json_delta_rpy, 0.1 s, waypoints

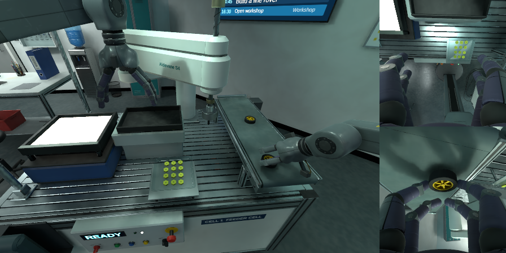R 584 -383 43, 60 14 -79, -23 97 0, 57, tips 22 -37 176, 22 39 176, -22 13 170, -22 -13 170. L 667 159 280, 0 0 -100, 0 -100 0, 151, tips 22 88 176, 22 -88 176, -22 -88 176, -22 88 176. Camera 138 -8 525, 81 -7 -58, -9 -100 0

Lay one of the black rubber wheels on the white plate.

{"right": {"position": {"x": 0.4, "y": 0.8, "z": -10.1}, "rotation": {"roll": 0.0, "pitch": 0.0, "yaw": -0.1}, "grip": 0.28, "thumb": {"thumb_x": 0.0, "thumb_y": 2.0, "thumb_z": -0.5}, "index": {"index_x": 0.0, "index_y": -3.0, "index_z": -0.5}, "middle": {"middle_x": 0.0, "middle_y": -0.4, "middle_z": -0.1}, "ring": {"ring_x": 0.0, "ring_y": 0.4, "ring_z": -0.1}}, "left": {"position": {"x": -0.4, "y": 0.4, "z": 0.3}}}
